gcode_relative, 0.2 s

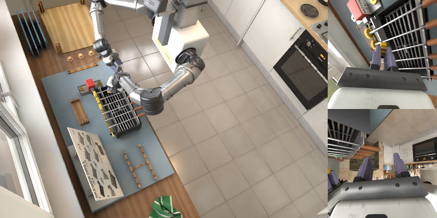R 336 -110 1044, -41 52 -75, -70 -71 -10, 52. L 449 49 1072, 26 -32 -91, -72 57 -40, 11. Base. Camera 757 858 2454, -34 -35 -87, -87 46 16

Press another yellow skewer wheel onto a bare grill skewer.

T1 G91 G1 X-16.8 Y28.3 Z-5.3 A-3.1 B-4.9 C5.6 S12.0
T2 G91 G1 X27.3 Y20.2 Z-6.1 A2.5 B3.9 C6.4 S0.4
